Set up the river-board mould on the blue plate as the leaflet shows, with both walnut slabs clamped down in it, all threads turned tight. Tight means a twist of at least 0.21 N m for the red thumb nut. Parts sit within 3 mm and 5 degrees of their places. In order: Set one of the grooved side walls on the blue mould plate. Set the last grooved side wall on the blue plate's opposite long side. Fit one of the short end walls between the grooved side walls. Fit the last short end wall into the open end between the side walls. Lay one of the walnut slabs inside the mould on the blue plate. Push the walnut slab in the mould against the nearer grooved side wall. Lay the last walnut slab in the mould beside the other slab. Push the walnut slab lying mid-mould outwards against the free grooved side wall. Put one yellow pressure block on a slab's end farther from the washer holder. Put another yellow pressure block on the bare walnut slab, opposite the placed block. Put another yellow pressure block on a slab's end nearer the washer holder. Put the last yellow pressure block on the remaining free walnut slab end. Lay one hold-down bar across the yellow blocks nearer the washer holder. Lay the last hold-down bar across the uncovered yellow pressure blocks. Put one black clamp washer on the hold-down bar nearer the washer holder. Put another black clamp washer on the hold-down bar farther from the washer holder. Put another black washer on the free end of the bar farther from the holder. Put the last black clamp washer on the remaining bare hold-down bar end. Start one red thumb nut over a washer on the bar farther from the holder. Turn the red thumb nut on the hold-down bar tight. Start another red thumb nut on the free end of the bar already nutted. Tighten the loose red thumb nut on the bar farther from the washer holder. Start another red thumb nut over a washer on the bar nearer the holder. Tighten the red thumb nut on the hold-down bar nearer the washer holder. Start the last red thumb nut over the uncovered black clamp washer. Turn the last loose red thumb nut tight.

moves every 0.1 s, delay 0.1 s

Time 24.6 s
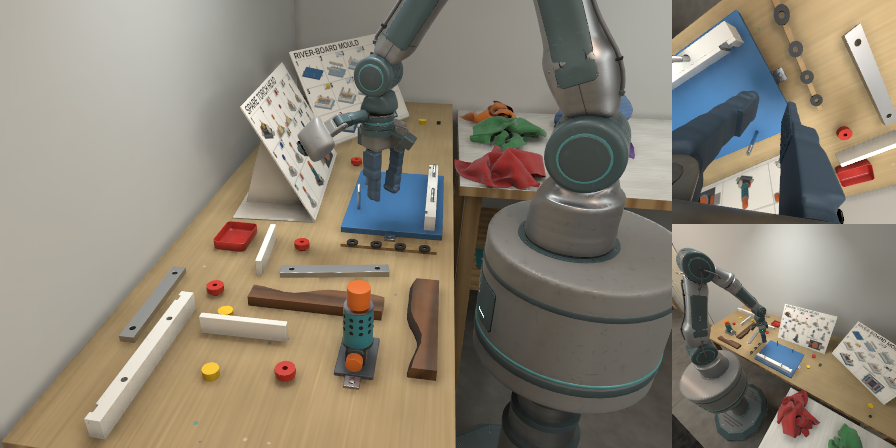C529 R518626509500600501422501438032e572487485

R464503460499472500500
R464502460499473500503
R463503460499473501500
R464503460499473501500
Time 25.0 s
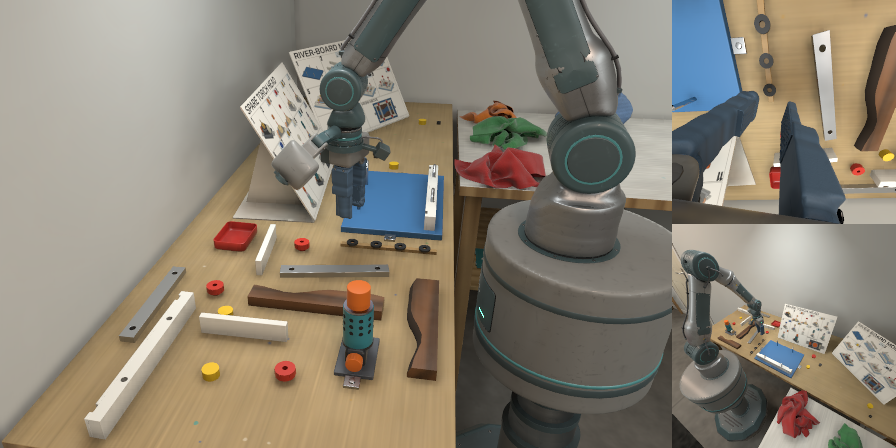C529 R502627492501600501454501411032e563490479

R464503460499473500500
R464503460499473500500
R464503460498473500500
R464503460498473501500
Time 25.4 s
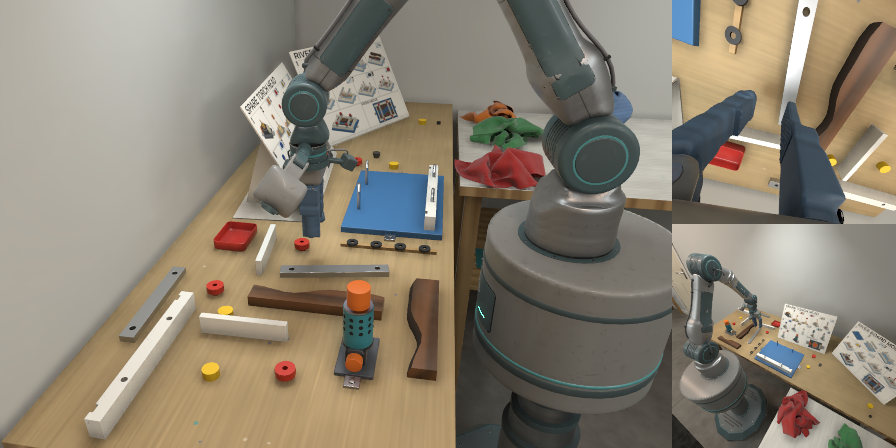C529 R486628475501600501493501400035e552495472

R463503461499473501500
R464503461500473500500
R464503461499473500500
R464502461499473501500
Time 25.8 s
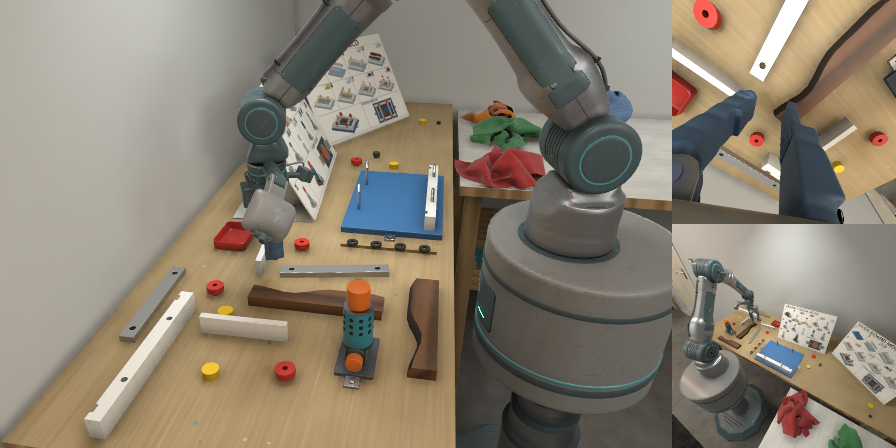C529 R470630458501600501534501406035e542502464

R464502462499473501500
R465502461499473500500
R465502462500473500500
R465502462500473501500
